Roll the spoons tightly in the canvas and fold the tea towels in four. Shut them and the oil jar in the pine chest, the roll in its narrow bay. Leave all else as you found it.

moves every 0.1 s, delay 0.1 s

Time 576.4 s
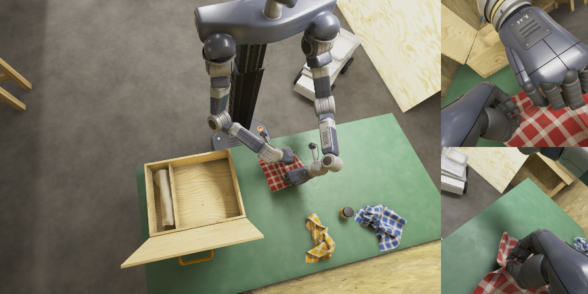C567 R579784353502600503595497531000t516544622i523557625m504554624r488552622l472554610e500755389 L587784327494599509595503532000t518454621i522443625m504447624r488448621l472446609e626743403

R500486501 L499485501t501476487r500501500
R500490501 L499490501l500501500
Ri497481492
Rt503526486 Lt501476487i495520492
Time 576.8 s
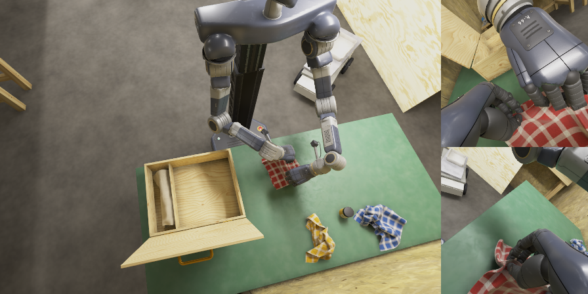C567 R579779353502600502595497531000t516545622i523557625m504554624r488551622l472553610e500755387 L588779327494599508595503532000t519454621i525443625m504449623r488449621l472447609e627743402

R499500501r500499500
Ri493484493m501491496l500499500 Lm500505498
Rt504526486 Lt501475486r500501500l500501500
Li495521491
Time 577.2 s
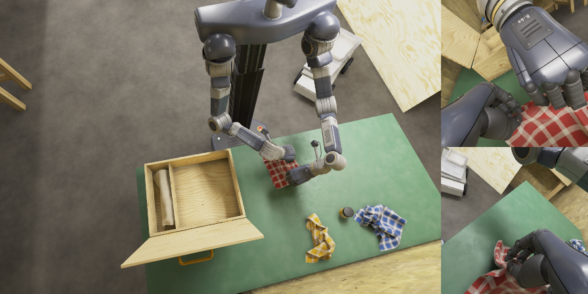C567 R579779353502600503595497531000t514546621i523556625m504555625r488551622l472553610e500754387 L587779327494599509595503532000t519454621i524442626m504449623r488449621l472448609e627742402

Rt506525487i499481492 L500499501
Lt501475486r500501500
Rt506525486r500499500 Lm501505498
Rm501490495 Ll500501500
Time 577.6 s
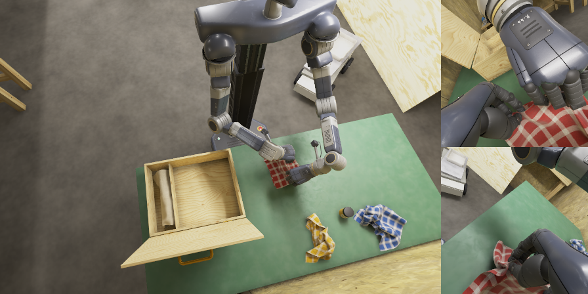C567 R579779353502600503595497531000t513547621i519557626m503555625r487550622l472552610e500754387 L588779327494599509595503532000t519452621i530444626m504450623r488451622l472449609e627742402

hold
R500497501 L499498501t500476487
R500494501l500499499 L499494501
R500489501 L499489501500501499500
R500485501500501501500 L499485500t500476486m500505497r500501500
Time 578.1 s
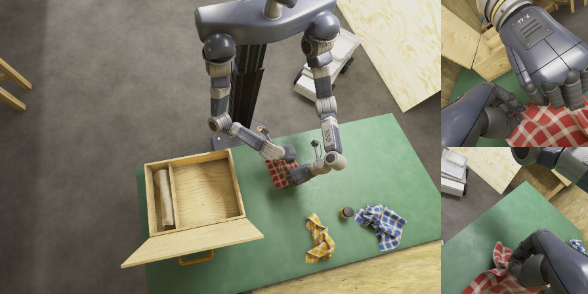C567 R579778353502600503595497531000t512547621i519557626m502555625r487550622l472552609e500754387 L587778327494599509595503532000t519451621i530443626m505450624r488451621l472450609e627742402

R500482501 L499482500500501499500
R500481501499501501500 L499481500
R500481501 L499481500500501499500
R500481502500501500500 L499481500
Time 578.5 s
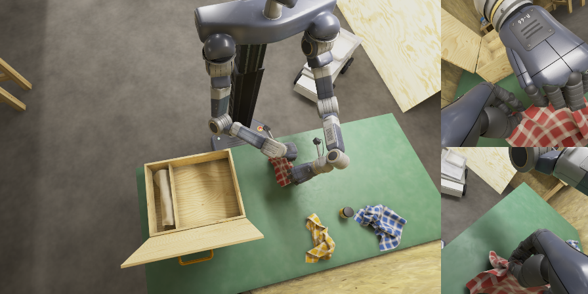C567 R579770353501600502595499530000t512547621i519557626m502555625r487550622l472551609e501752383 L587770327495600509595502530000t519451621i530443626m504451623r488452622l472450609e628740399

R500481502500501500500 L499481500501501500500
R500482502500501501500 L499481500501501499500
R500484501 L499483500500501499500
R500487501 L499487500
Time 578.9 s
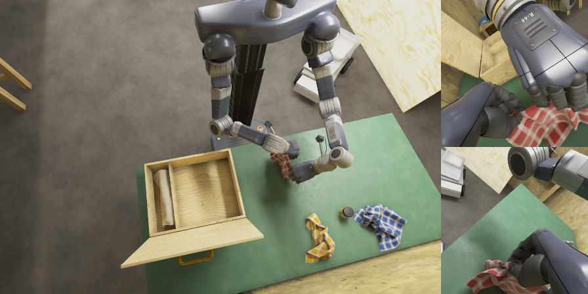C567 R579763353500600502596499529000t512547621i519557626m502555625r487550622l472551609e502751380 L587763326496599510596501529000t519451621i530443626m504451623r488452621l472450609e629737396

R500491502 L499491500
R499495502
hold
Rr500499499
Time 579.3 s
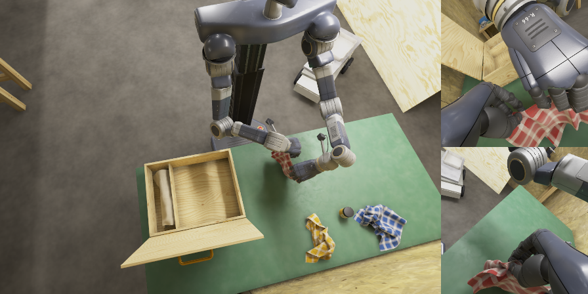C567 R579759353500600502596499529000t512547621i519557626m502555625r487550622l472551609e503750378 L587759326497599510596500528000t519451621i530443626m504451623r488452621l472450609e629736395

hold
R500500501
hold
hold
hold
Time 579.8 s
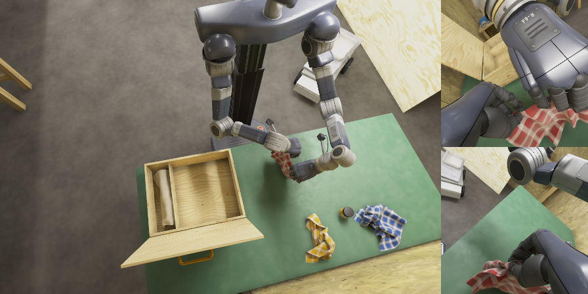C567 R579759353500600502596499529000t512547621i519557626m502555625r487550622l472551609e503750378 L587759326497599510596500528000t519451621i530443626m504451623r488452621l472450609e629736395

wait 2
L500498501
R499499501t505516492i501486494m502494497r500502500l500503501 L500497501
R499498501t504498500i502496498m502501499r500508500l499507501 L499497501
Rt503489503i502501500m502503500r500509500l500508500 L499497501
R500498501t502482503i501507500m501508500r501510499l500510500 L500497501
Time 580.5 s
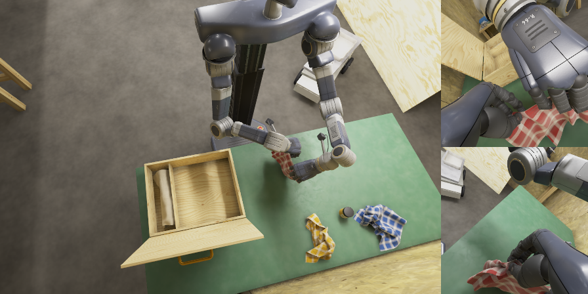C567 R579758353500600502596499529000t513545622i521557625m503557625r487555622l472556610e503749378 L587758326497599510596500528000t519451621i530443626m504451623r488452621l472450609e629735395

R500498501t502486503i500506500m501505500r500505500l500506500 L500497501
Rt500488501i500509500m500508500r500508500l500508500 L499497501i490519492e503496497
R499498501t500497500i500503500m500503500r500504500l501504500 L499496501
Rt500495499i500506500m500506500r500508500l501508500
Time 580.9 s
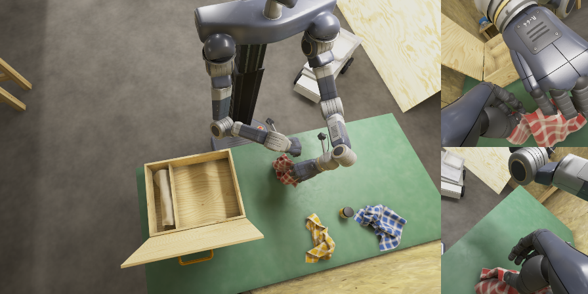C567 R579758353500600502596499529021t515528625i521565625m504564625r487564621l472565609e503749377 L587757326497599510596500528000t518450621i529444626m504450623r488452621l472450609e629735394

R499498501499501500500t500498500i500503500m500503500r500504500l500504500 L500497501
R494496502500505500500t500496500i500504500m500505500r500505500l500505500 L500493499500499500500
R488495502500509500500t500497500i500503500r500503500l500504500 L500489497500497500500
R484494503500510499500t500497500i500503500m500503500 L500488496500496500500
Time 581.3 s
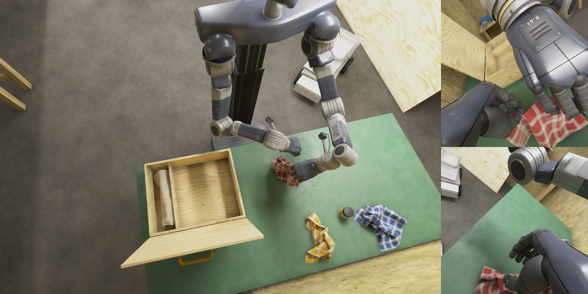C567 R578757353500600502597499524029t515525624i521569625m504569625r488570621l472572610e503750378 L587755325497599510596500529000t517450621i528444626m504450623r488452621l472450609e630734394

R484494503501510499500t500497500i500503500m500502500r500502500l500503500 L500487495500496499500
R485494503501510499500 L501487495500497499500
R485494503500510500500t500498500i500502500m500502500r500502500l500502500 L501488495500497500500
R485494502500510500500 L501488495500496500500
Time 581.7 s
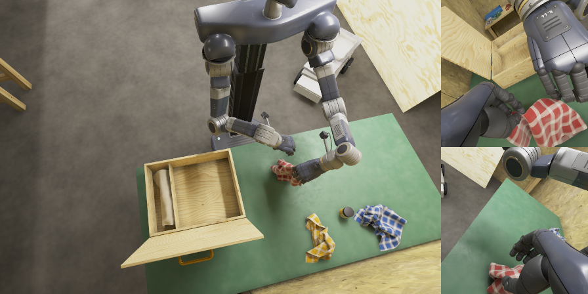C567 R570754354502600502600498507036t515521624i521573625m504572625r488573621l472575610e499753385 L587749322497599510594500535000t517450621i528444626m504450623r488452621l472450609e630731391

R485494503501510499500t500498500i500502500m500502500r500502500l500502500 L500488495500496500500
R485494503501510499500 L500488495500496500500
R485494503500511500500 L501487496500496500500
R484495501500512499500 L500485496500496501500
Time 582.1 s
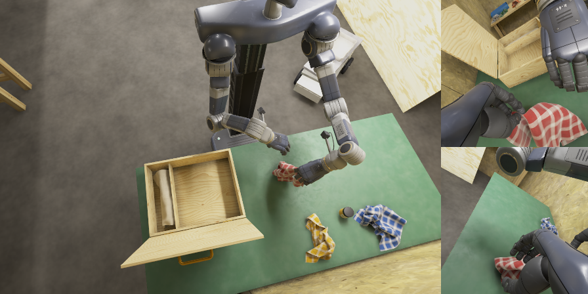C567 R565752355504600503600497493039t515520624i521574625m504574625r487574621l473577610e498755389 L588745320496599510592500540000t517450621i528444626m504450623r488452621l472450609e630729389

R484497500500513499500 L499482496499496501500
R484497500501513499500 L499481496499496501500
R483497500501513498500 L499481497499496501500i491520491
R483497499500514498500 L498481497499495501500
